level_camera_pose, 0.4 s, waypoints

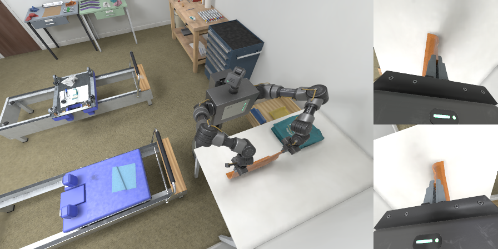R 310 1057 314, 0 100 0, -35 0 94, 3. L 676 1058 450, 0 100 0, 35 0 -94, 3. Base. Camera 2081, -2 84 54, 100 2 0
R578764328500600500465500594003 L669764362500600500535500406003 B500500500

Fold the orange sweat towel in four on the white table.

R579770323500600500465500594004 L671770357500600500535500406003
